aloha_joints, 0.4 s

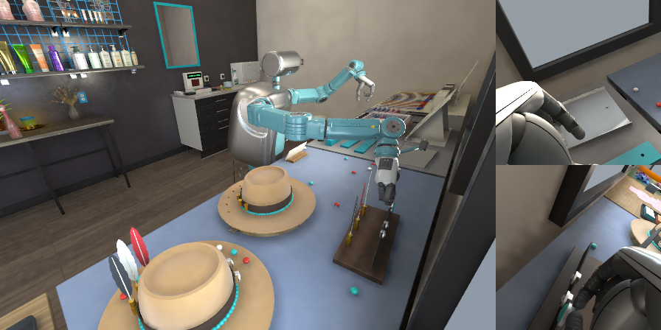R joints 107 46 -93 54 55 -95 119, 641 -544 901, 22 -5 -97, -31 -95 -2, 0, tips 18 35 107, 19 55 108, 7 43 65. L joints 89 53 -36 92 92 -90 24, 564 260 1063, -15 -40 -91, -94 35 0, 21, tips 15 -22 124, 15 -71 126, 6 -44 74. Torso joints 184. Base. Camera 492 -1209 1320, -38 82 -44, 92 40 -6
[1.553, 0.919, -0.628, 1.602, 1.612, -1.562, 0.415, 0.22, 0.015, -0.022, 0.124, 0.015, -0.071, 0.126, 0.006, -0.044, 0.074, 1.863, 0.804, -1.631, 0.937, 0.958, -1.660, 2.072, 0.00, 0.018, 0.035, 0.107, 0.019, 0.055, 0.108, 0.007, 0.043, 0.065, 0.184, 0.000, 0.000, 0.000]

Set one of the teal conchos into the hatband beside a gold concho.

[1.551, 0.919, -0.629, 1.601, 1.612, -1.561, 0.414, 0.22, 0.015, -0.022, 0.124, 0.015, -0.071, 0.126, 0.006, -0.044, 0.074, 2.065, 0.734, -1.649, 0.808, 0.969, -1.778, 1.904, 0.01, 0.018, 0.042, 0.103, 0.020, 0.050, 0.105, 0.007, 0.044, 0.064, 0.185, 0.000, 0.000, 0.000]
